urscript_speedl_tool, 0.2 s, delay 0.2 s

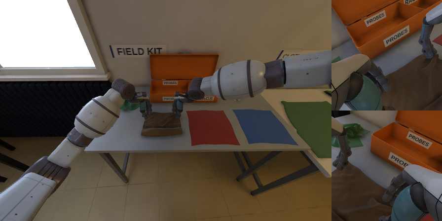R 69 567 534, -18 95 -26, -21 22 95, 34, tips 21 31 153, 30 85 154, 6 85 155. L -119 564 528, 18 95 -26, -21 -22 -95, 35, tips 21 -30 153, 30 -86 154, 6 -86 155. Base. Head 0 45. Camera 1448, 0 71 71, 100 0 0

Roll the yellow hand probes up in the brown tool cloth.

speedl(in_tool([0.001, 0.027, -0.013, -0.31, -0.32, -0.07]), a=5) # right
rq_move(168) # right
set_thumb([-0.004, -0.007, 0.000]) # right
set_index([0.000, 0.006, 0.000]) # right
set_middle([0.000, 0.009, 0.000]) # right
speedl(in_tool([-0.003, -0.028, -0.009, 0.34, -0.38, 0.05]), a=5) # left
rq_move(163) # left
set_thumb([-0.004, 0.008, 0.000]) # left
set_index([0.000, 0.000, 0.000]) # left
set_middle([0.000, -0.014, 0.000]) # left
set_base([0.000, 0.000, 0.00])
set_head([0.00, 0.00])
